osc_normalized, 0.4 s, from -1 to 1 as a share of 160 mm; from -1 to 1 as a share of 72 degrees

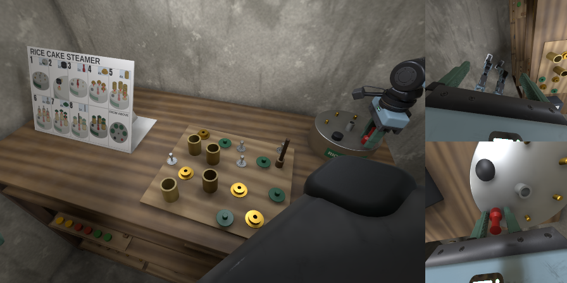R 254 -683 102, 0 1 -100, 62 -79 -1, 35. L 376 163 291, 0 0 -100, 27 -96 0, 110. Base. Head -36 45. Camera 170 -48 535, 57 -42 -71, -59 -81 0

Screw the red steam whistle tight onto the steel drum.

[0.000, 0.000, 0.000, -0.001, -0.004, 0.655, 0.73, 0.000, 0.000, 0.000, 0.000, 0.000, 0.000, -1.00, 0.000, 0.000, 0.000, 0.000, 0.000]
